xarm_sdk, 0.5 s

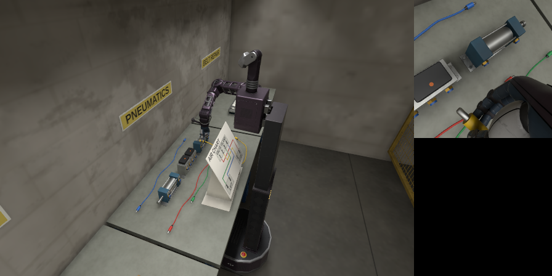R 367 -26 224, -14 55 -82, 23 -79 -57, 11, tips 13 27 105, 20 50 105, 6 50 105, -8 36 47, -18 35 43. Base. Camera -197 1148 1132, 34 -75 -56, -91 -41 0
arm.set_servo_cartesian([367.0, -26.2, 223.7, -145.4, -1.1, 15.4])
arm.set_gripper_position(116)
arm.move_thumb(12.6, 26.6, 104.8)
arm.move_index(19.6, 50.5, 104.8)
arm.move_middle(6.0, 49.9, 105.2)
arm.move_ring(-8.4, 36.1, 47.0)
arm.move_little(-18.2, 35.5, 42.7)
base.move(0.0, 0.0, 0.0)

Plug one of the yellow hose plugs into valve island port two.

arm.set_servo_cartesian([354.0, 40.1, 108.1, -159.3, -0.3, 7.6])
arm.set_gripper_position(0)
arm.move_thumb(14.0, 40.7, 99.5)
arm.move_index(19.0, 45.1, 103.0)
arm.move_middle(5.1, 41.3, 101.4)
arm.move_ring(-8.6, 35.5, 46.7)
arm.move_little(-17.9, 35.5, 42.6)
base.move(0.0, -0.2, 0.0)
